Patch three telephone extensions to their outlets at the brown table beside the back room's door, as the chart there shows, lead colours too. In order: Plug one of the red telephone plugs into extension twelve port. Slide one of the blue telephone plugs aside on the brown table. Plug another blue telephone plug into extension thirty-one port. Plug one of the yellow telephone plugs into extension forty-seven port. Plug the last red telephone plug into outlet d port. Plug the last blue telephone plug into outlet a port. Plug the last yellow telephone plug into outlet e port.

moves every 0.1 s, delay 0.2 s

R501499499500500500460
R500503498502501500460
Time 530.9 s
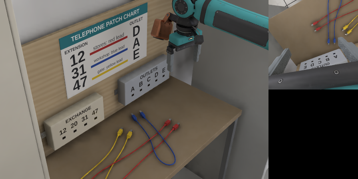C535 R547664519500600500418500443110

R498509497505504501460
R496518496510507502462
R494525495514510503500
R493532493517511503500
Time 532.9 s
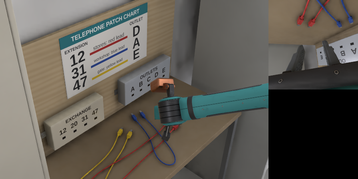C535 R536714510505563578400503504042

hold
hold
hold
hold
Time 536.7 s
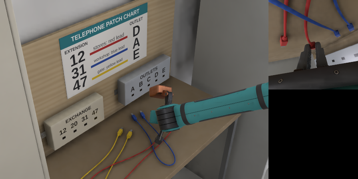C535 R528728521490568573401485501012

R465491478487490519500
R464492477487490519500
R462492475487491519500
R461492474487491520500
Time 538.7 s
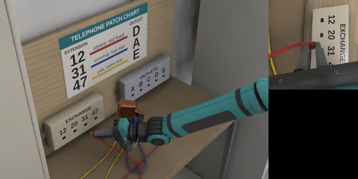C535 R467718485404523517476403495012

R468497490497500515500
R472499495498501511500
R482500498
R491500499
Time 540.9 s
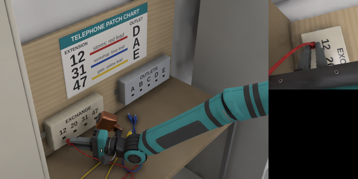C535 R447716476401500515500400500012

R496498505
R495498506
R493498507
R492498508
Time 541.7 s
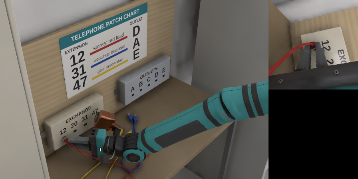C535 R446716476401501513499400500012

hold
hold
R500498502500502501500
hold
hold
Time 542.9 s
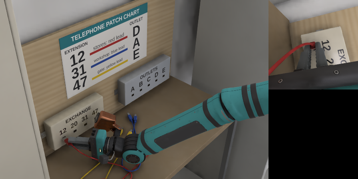C535 R446716476401500514500400500012

hold
R500499500
hold
R499499501500501499500
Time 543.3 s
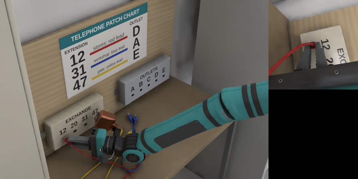C535 R446716477401500515500400500012

hold
R499499502500502499500
R499499502
R498499503500502500500
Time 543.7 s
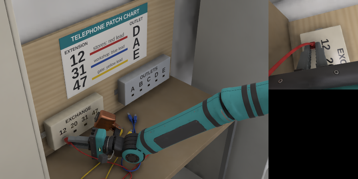C535 R445716477401500515500400500012

R498499503
R498499504500502500500
R498498503
R498498504500502500500
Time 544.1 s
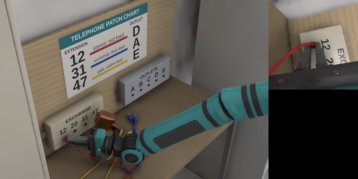C535 R445716478401500517500400500012

R498498504
R497498505
R497499505500502500500
hold
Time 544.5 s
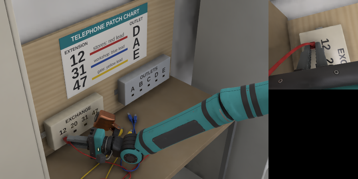C535 R444716478402501518499400500012

R497499505
R496499505499501499500
hold
R495499505
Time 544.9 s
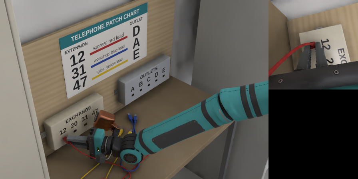C535 R444716478402501518500400500012

R496499504500500500500
hold
R497498503
R496498504
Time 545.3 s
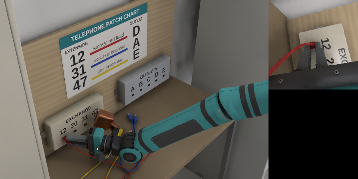C535 R444716479401501516499400501012

R496498504500500500500
R501498500
hold
hold
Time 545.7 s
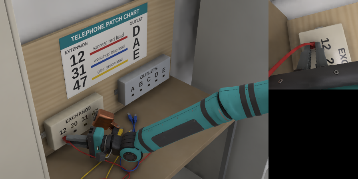C535 R444716479401501515499400501012

hold
hold
R501498499
R502498499
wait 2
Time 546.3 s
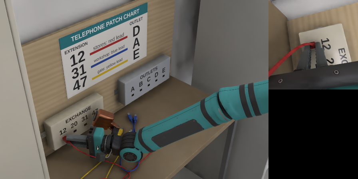C535 R444716479401501516499400501012

R502498499500500500516
hold
hold
hold
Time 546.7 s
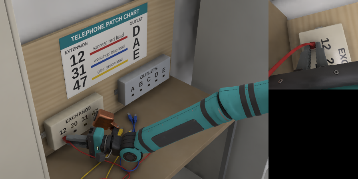C535 R444716479401501516499400501028

R508499501501500500506
R519498502502500499500
R533498509504499497500
R543498519508498493500
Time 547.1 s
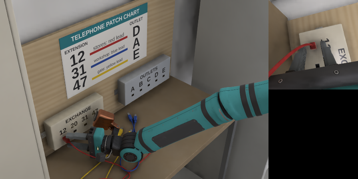C535 R445716479401501516499400500034

R546499531512498490500
R545501539515498486500
R540503542516499483500
R536505541516500481500
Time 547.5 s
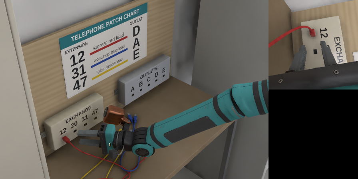C535 R458716485401507515492401491034

R532505537515502480500
R529505531513504480500
R527504524512505479500
R525503518510507479500
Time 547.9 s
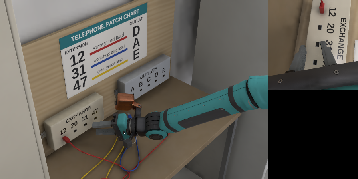C535 R469718498405524517472408474034

R523501514509508478500
R521500512509509478500
R520498513509509478500
R520498515509509478500
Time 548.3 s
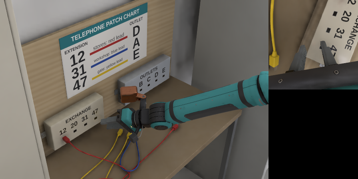C535 R476720504414543528449421467034

R521498518510508478500
R521498521510508478500
R522499523511507479500
R522501524511507479500
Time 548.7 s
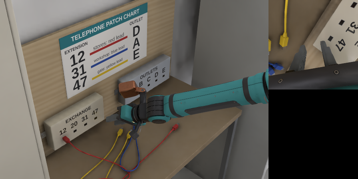C535 R483720509430559541428440465034

R522503524512506479500
R522504523513506480500
R522504521515506481500
R521503520516507482500
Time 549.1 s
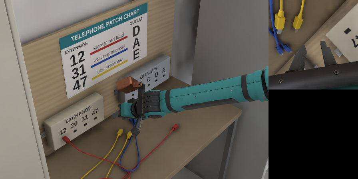C535 R489720517449567553414463464034

R518501519517507484500
R515500517516506486500
R511501516515505489500
R507504515512504493500
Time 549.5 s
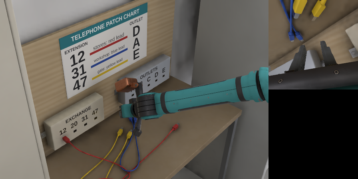C535 R495722523464566566407484466034

R504505512508502495500
R502503507504501498500
hold
hold
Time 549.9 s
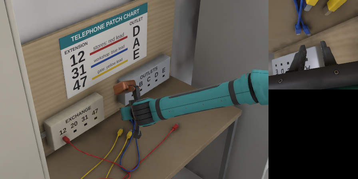C535 R498723528474559577405499469034

hold
R497509511501498500500
R493518520501496500500
R492525524
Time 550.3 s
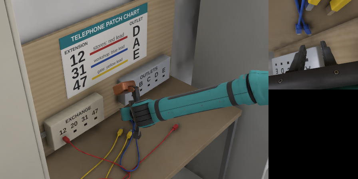C535 R498724529474558577405500469034

R494523520
R497518512500499500500
R499513507
R500508503
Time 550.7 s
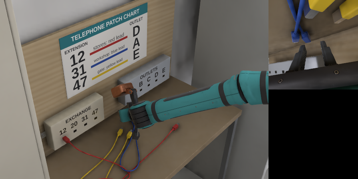C535 R495732536472558577406500466034

R500505501
hold
R501500500
hold
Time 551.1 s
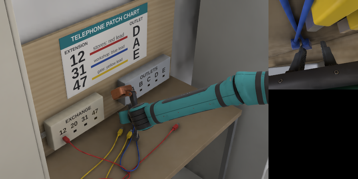C535 R495735537472558577406500466034

R501498500500500500466
hold
hold
hold
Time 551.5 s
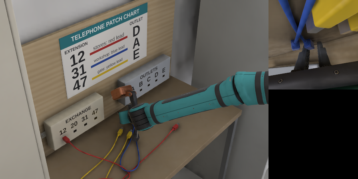C535 R495735537472558577406500466012

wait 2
R497499493500496501500
R492499487500492501500
R488499482500489501500
R487498481500488500500
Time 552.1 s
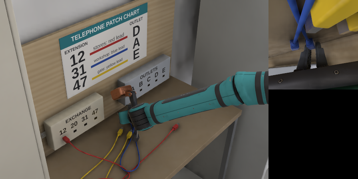C535 R494735536470558576407500463012

R490498485499490500500
R493498490
hold
hold
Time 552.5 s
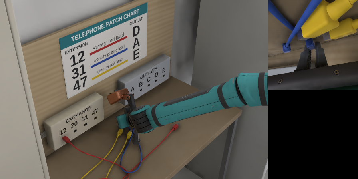C535 R490735530461558572412500452012

R501498499500499500500
hold
hold
hold
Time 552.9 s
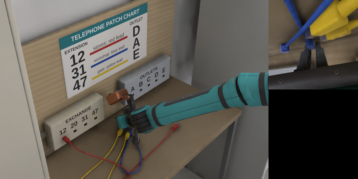C535 R489735530460558571413500451012

hold
hold
hold
hold
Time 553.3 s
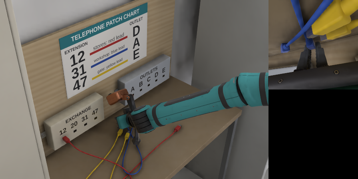C535 R489735530460558571413500451012

R501499500500500501516
R502497500
R504487497
R507476493501502500500
R513473490501508500500
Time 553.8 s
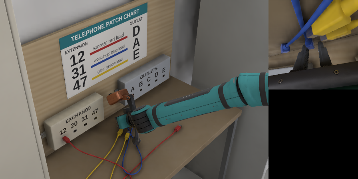C535 R489734530460558571413499451028

R518478490500515500500
R522485490500521500500
R524489491500524500500
R524493491500525500500
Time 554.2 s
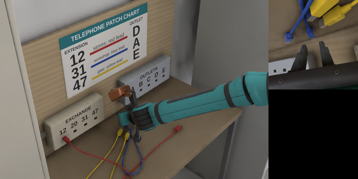C535 R493727527467558575408500460028

R523496491500525500500
R521498493500525500500
R517499494500524499500
R512500496500517499500
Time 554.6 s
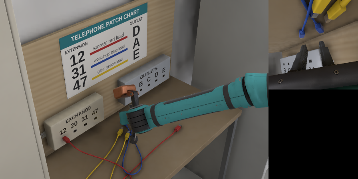C535 R501725524488558581401499486028

R507500498500510499500
hold
hold
hold
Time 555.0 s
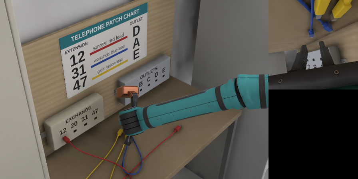C535 R504725523503558581400500504028

R501509505500497500500
R501518510500495500500
R501524515
R501522517
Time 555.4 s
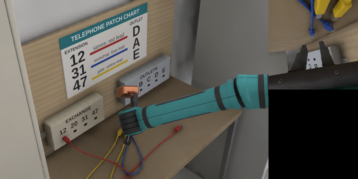C535 R504726523503558581400500504028

R501517514500499500500
R501511510
hold
hold
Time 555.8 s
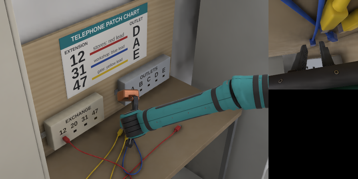C535 R504734529500558581400500500028

hold
R502499500500500500472
hold
hold
